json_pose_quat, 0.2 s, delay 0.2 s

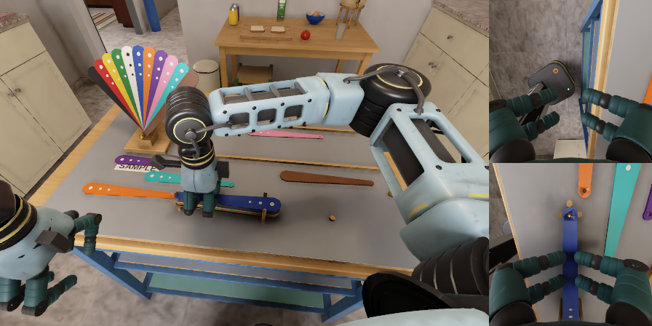R 404 -68 43, 0 0 -100, 86 -50 0, 9, tips 19 -13 109, 19 12 109, -19 14 109, -19 -14 109. L 340 166 88, 0 0 -100, 85 -53 0, 28, tips 19 22 109, 19 -22 109, -19 -22 109, -19 22 109. Head -24 48. Camera 126 -32 458, 61 -28 -74, -41 -91 0
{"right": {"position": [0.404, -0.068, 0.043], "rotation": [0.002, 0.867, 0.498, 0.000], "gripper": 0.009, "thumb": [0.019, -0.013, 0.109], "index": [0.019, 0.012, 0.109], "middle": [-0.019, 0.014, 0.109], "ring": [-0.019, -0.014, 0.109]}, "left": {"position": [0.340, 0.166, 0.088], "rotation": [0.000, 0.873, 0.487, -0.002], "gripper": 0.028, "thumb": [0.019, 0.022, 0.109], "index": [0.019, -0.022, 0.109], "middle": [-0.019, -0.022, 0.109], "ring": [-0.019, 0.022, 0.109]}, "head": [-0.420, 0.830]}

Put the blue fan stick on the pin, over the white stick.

{"right": {"position": [0.404, -0.068, 0.029], "gripper": 0.006, "index": [0.019, 0.012, 0.108], "middle": [-0.019, 0.013, 0.108]}, "left": {"position": [0.340, 0.165, 0.088], "thumb": [0.019, 0.022, 0.108]}}
